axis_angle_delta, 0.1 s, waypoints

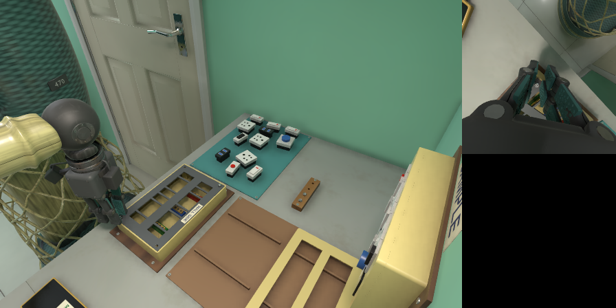R 516 -228 840, -2 -1 -100, -21 98 0, 15. Camera 924 -485 1321, -31 70 -64, 93 37 -4

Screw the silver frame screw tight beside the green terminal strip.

position: 0.4 -0.7 -0.3; rotation: -0.01 0.01 1.00 30.3; gripper: 1.6
